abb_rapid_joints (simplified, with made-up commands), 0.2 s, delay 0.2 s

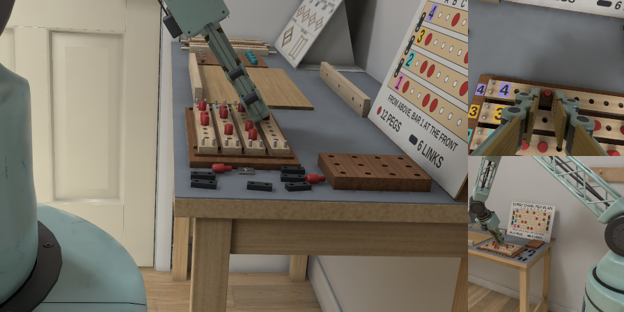R joints 9 50 100 -57 40 130, 817 -312 51, -1 -55 -84, -100 1 0, 21. Torso joints 105. Camera -285 -147 327, 94 -12 -32, -10 -99 6
MoveAbsJ [9.1,49.8,100.2,-57.4,40.2,129.7], v10, fine, tool0;
g_MoveTo 20.8;
Set_torso [104.6];

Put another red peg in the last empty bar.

MoveAbsJ [9.5,47.7,101.2,-55.0,39.8,127.3], v150, fine, tool0;
